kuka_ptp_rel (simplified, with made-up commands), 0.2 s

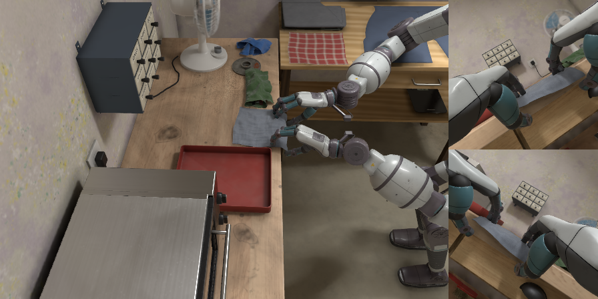R joints 45 46 -53 116 -43 -43 87, 706 -116 808, 73 16 -67, 65 15 74, 55, tips 21 21 153, 30 96 155, 6 96 155. L joints 27 13 -24 115 -25 -29 35, 713 31 812, 73 -15 -67, -66 14 -74, 54, tips 21 -21 153, 30 -95 155, 6 -96 155. Torso joints 438. Base. Camera 791 1004 1855, 9 -67 -74, -100 -9 -4

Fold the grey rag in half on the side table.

R: PTP_REL {A1 0.38, A2 -0.28, A3 0.12, A4 -0.62, A5 0.30, A6 0.40, A7 -0.12}
R: GRIP(52.7)
R: SET_index({index_x -0.5, index_y -1.1, index_z 0.0})
